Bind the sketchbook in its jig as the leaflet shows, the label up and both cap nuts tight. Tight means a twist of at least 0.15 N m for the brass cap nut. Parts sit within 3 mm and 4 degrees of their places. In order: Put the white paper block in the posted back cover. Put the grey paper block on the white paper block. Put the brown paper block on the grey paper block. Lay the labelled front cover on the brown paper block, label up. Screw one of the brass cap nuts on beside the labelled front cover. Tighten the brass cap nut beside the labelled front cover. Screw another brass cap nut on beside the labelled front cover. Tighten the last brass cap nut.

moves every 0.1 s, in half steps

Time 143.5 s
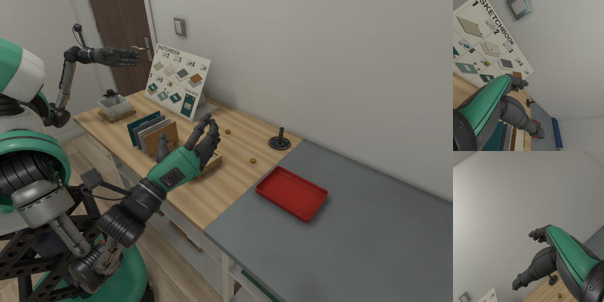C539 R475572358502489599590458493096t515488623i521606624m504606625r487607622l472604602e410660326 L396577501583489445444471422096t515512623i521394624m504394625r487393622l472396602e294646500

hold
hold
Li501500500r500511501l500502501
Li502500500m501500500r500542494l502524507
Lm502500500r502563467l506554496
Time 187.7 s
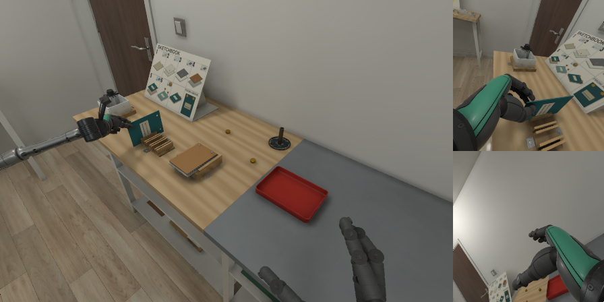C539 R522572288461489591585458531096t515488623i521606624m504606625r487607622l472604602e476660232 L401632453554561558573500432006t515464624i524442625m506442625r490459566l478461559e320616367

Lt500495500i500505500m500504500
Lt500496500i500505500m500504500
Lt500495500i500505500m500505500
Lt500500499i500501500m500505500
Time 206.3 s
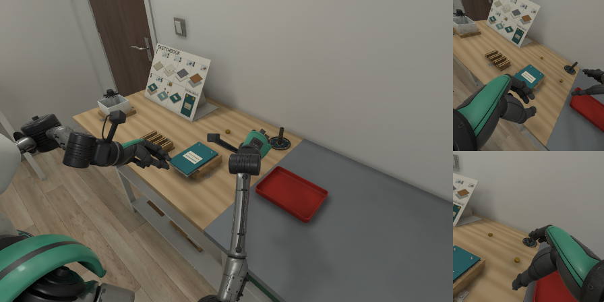C539 R511621405487581557555458572096t515488623i521606624m504606625r487607622l472604602e492638285 L454613378574567502518483403013t515467624i524439625m506440625r490460566l478461560e362603400

B539528503
B538527503
B538526503
B536525503
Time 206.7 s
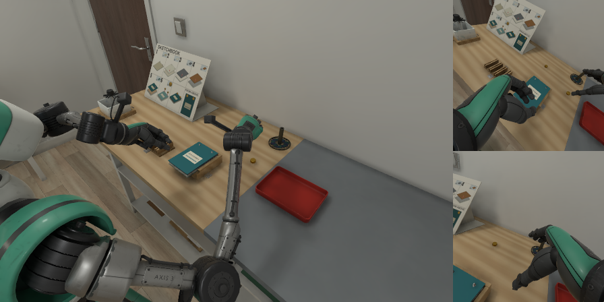C539 R508621426486581557554458573096t515488623i521606624m504606625r487607622l472604602e490638307 L451614399574567503519483403013t515467624i524439625m506440625r490460566l478461560e358603420

B533524502
B530521502
B526519502
B522516502
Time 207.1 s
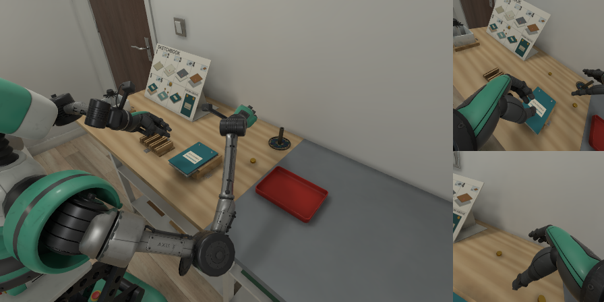C539 R505621442486581557554458573096t515488623i521606624m504606625r487607622l472604602e488638323 L448614414574567503520483404013t515467624i524439625m506440625r490460566l478461560e355603436

B518513501
B513509501
B508506501
hold
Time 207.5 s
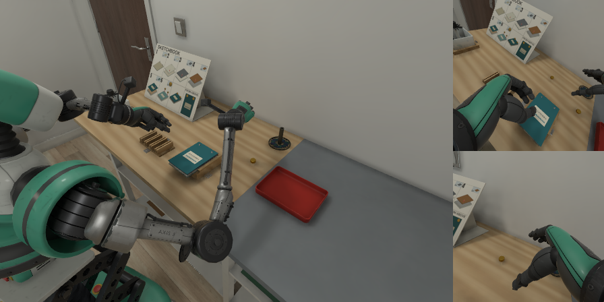C539 R504621449486581557553458573096t515488623i521606624m504606625r487607622l472604602e486638331 L447614421574567503520483404013t515467624i524439625m506440625r490460566l478461560e353603443

hold
hold
Re507488491
R500498502e519464476
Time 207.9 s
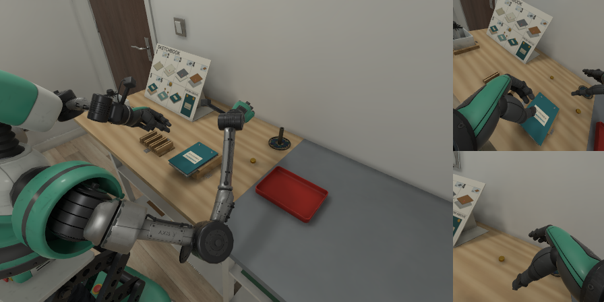C539 R504621448485581557553458573096t515488623i521606624m504606625r487607622l472604602e487637330 L447614420574567503520483404013t515467624i524439625m506440625r490460566l478461560e353603444

Re526446467
Re524442467
Re522444470
R500498498e517446474
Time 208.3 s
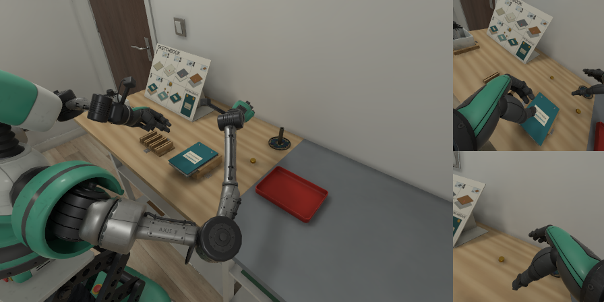C539 R503621448485581557553458574096t515488623i521606624m504606625r487607622l472604602e492625324 L447614420574567503520483404013t515467624i524439625m506440625r490460566l478461560e353603444

Re512452479
R502496500e510456483
Re505472489
R500498498
